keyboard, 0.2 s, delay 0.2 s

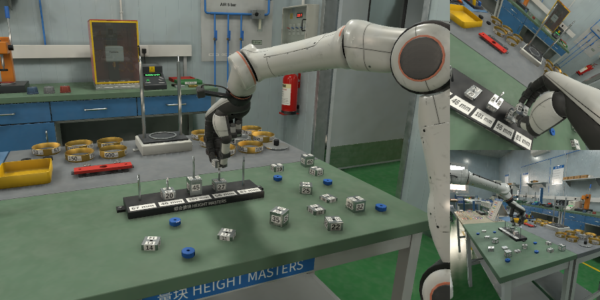R -14 324 1001, 0 100 -1, -37 1 93, 29, tips 21 41 176, 33 91 178, 8 91 178, -14 61 79, -31 59 72. Base. Camera 1219, 0 29 96, 100 -1 0

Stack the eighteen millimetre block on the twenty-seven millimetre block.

> f5 x15
